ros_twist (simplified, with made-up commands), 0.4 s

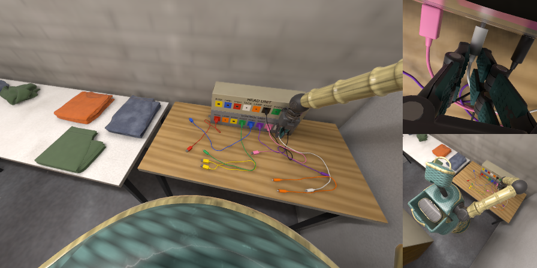R 794 -249 62, 8 0 -100, 7 -100 0, 13. Base. Camera 124 22 702, 63 19 -76, 30 -96 0

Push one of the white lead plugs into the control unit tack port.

twist: {linear: {x: 0.024, y: 0.001, z: 0.000}, angular: {x: 0.00, y: 0.00, z: 0.00}}
gripper: {position: 0.000}
cmd_vel: {linear: {x: 0.000, y: 0.000}, angular: {z: 0.000}}
